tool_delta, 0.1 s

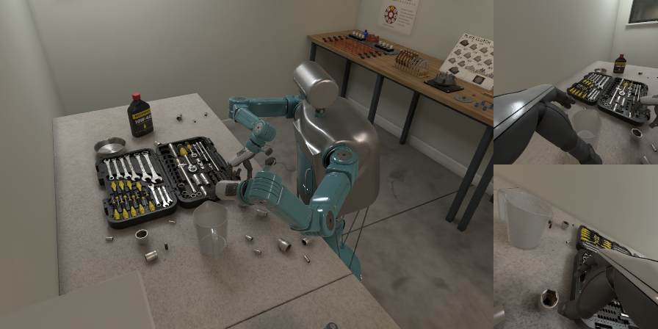R -24 848 1094, 3 98 -19, -99 0 -13, 35, tips 15 12 124, 15 81 125, 6 43 74. L -34 664 789, 10 79 61, 99 0 -17, 96, tips 15 12 123, 21 -106 124, 4 -106 125. Base. Camera 1807, 0 57 82, 100 -1 0

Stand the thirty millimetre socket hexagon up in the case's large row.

R504491501501497496501t500500500i500500500m500500500 L500500500 B500500500
